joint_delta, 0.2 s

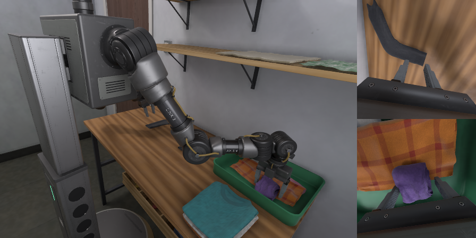R joints 21 20 44 72 -1 -100 -40, 430 -635 34, 2 0 -100, -9 -100 0, 90. L joints 21 17 -53 116 47 -112 -86, 448 138 107, 24 -3 -97, -97 9 -24, 40. Torso joints 849. Base. Camera -268 -745 585, 68 61 -41, 68 -73 5

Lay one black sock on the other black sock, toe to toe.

R494493504544499485499500 B500500500
